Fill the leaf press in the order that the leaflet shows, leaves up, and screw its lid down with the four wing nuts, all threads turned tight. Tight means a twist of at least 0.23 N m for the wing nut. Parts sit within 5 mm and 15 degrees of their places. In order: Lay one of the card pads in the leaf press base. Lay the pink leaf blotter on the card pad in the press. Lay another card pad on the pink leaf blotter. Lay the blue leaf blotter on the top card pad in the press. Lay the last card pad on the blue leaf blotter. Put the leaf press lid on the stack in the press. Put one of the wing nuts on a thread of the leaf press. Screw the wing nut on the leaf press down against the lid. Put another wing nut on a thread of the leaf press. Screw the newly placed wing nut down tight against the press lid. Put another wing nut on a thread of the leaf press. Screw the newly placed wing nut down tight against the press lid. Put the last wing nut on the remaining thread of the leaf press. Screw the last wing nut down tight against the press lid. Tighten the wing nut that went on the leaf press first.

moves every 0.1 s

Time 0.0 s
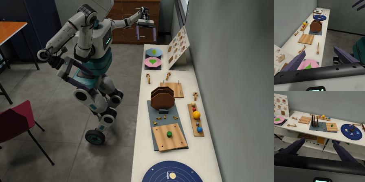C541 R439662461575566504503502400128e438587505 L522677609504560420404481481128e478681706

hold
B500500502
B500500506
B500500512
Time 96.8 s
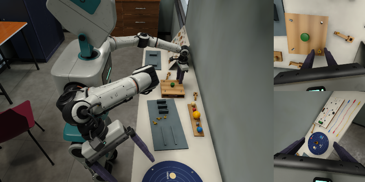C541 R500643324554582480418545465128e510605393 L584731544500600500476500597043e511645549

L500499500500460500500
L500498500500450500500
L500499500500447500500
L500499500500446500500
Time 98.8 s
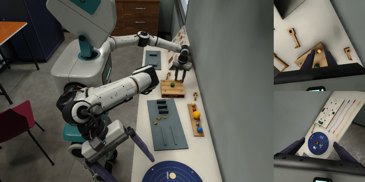C541 R499643324554582480418545465128e510605393 L584729543500600500591500459043e512643549

L500500500500446500500
L500500500500446500500
L500500500500446500500
L500500500500448500500
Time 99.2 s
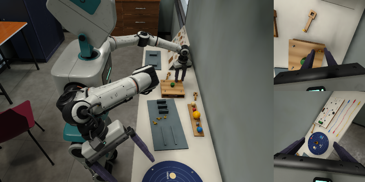C541 R499643324554582480418545465128e510605393 L584729544500600500592500538043e512643549

L500500500500456500500
L500500500500466500500
L500500500500480500500
hold
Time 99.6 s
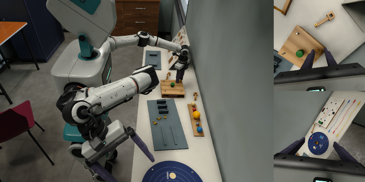C541 R499643324554582480418545465128e510605393 L584729544500600500568500573043e512643549

hold
hold
L500500500500500500460
L500500500500500500460
L500500500500500500460
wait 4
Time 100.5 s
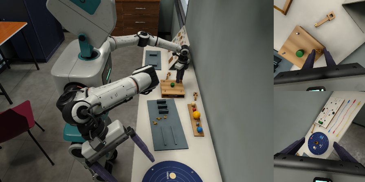C541 R499643324554582480418545465128e510605393 L584729544500600500568500573027e512643549

L500500500500501500473
hold
hold
L500501500500507500500
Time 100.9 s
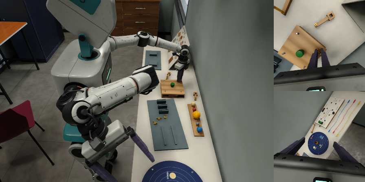C541 R499643324554582480418545465128e510605393 L584729544500600500569500573014e512643549

L500502500500520500500
L500502500500534501500
L500502500500546501500
L500502500500552500500
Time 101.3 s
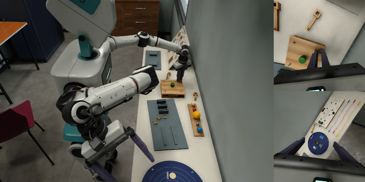C541 R499643324554582480418546465128e510605393 L584729543500600500594500533014e512644548

L500502500500554500500
L500502500500555500500
L500502500500555500500
L500502500500554500500
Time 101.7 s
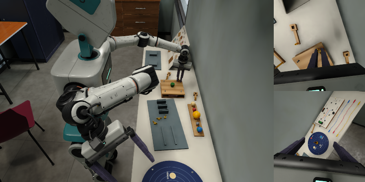C541 R499643324554582480418546465128e510605393 L584729543500600500588500453014e512644549

L500502500500554500500e501498500
L500502500500555500500
L500502500500555500500
L500502500500555500500
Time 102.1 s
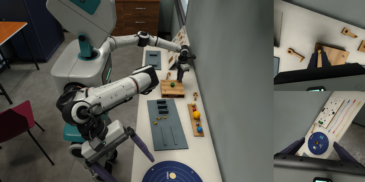C541 R499643324554582480418546465128e510605393 L584729544500600500526500403014e511643549

L501502500500555500500
L501502500500554500500
L500502500500554500500
L500502500500555500500
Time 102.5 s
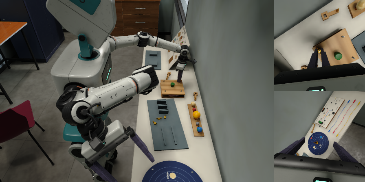C541 R499643324554582480418546465128e510605393 L584729544500600500447500415014e511644549

L500503499500555501500
L500503499500554500500
L500503499500554500500
L500503499500555500500
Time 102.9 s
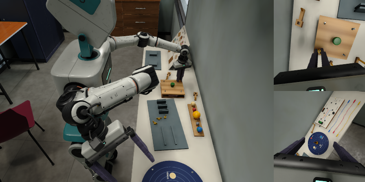C541 R499643324554582480418546465128e510605393 L584730544500600500402500481014e511644549

L500503499500555500500
L500503499500555501500
L500503499500555501500
L499503499500554500500
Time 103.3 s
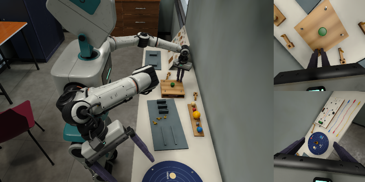C541 R499643324554582480418546465128e510605393 L584730544500600500414500551014e512644548

L499503499500554500500
L499502499500550500500
L499501499500541501500
L499501500500528501500
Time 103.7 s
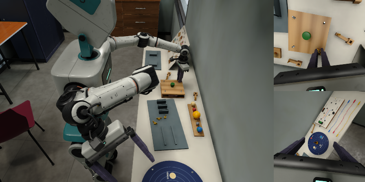C541 R499643324554582480418545465128e510605393 L584730544500600500473500596014e511645549

hold
L499501500500503500500
hold
hold
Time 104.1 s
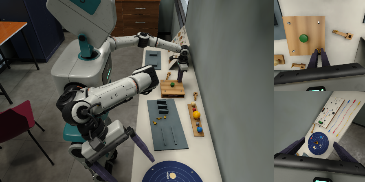C541 R499643324554582480418546465128e510605393 L584730544500600500491500600014e511645549

L500501500
L500501500500500500529
hold
hold
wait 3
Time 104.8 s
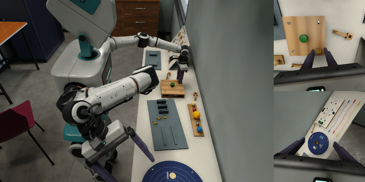C541 R500643324554582480418545465128e510605393 L584730544500600500491500600043e511645549

L500499500500492500500
L500500500500478500500
L500500500500463500500e500496500
L500500500500451500500
